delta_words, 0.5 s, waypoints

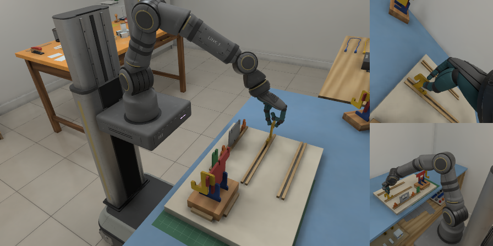R 258 492 699, 0 100 0, 84 0 -54, 2, tips 13 29 105, 13 51 105, 6 36 62. Base. Camera 586, -3 56 83, 100 5 0

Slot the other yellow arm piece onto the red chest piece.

R down 4 close 2t500507498i501492498m500500500 B500500500
